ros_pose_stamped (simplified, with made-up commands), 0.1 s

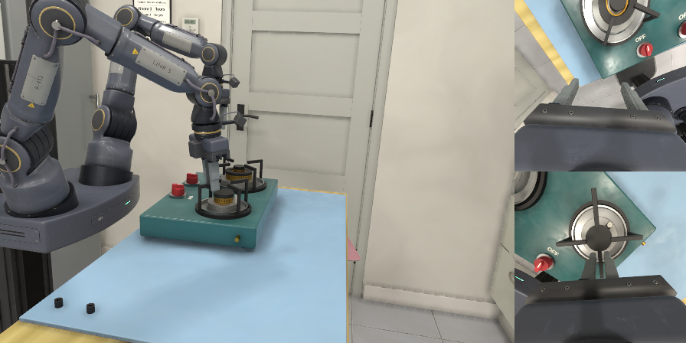R 480 -77 1000, 9 9 -99, 73 -68 0, 14. L 366 270 1089, 0 0 -100, -50 -87 0, 80. Base. Camera 763 -989 1274, -18 95 -24, 98 20 5
right_pose: {position: {x: 0.4800, y: -0.0773, z: 0.9996}, orientation: {x: -0.914, y: -0.400, z: -0.058, w: 0.023}}
right_gripper: {position: 0.0145}
left_pose: {position: {x: 0.3662, y: 0.2699, z: 1.0889}, orientation: {x: 0.966, y: -0.257, z: 0.000, w: 0.001}}
left_gripper: {position: 0.0799}
base: {forward: 0.0000, left: 0.0000, turn_left: 0.000}

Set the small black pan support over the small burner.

right_pose: {position: {x: 0.4786, y: -0.0802, z: 1.0159}, orientation: {x: -0.914, y: -0.400, z: -0.058, w: 0.023}}
right_gripper: {position: 0.0545}
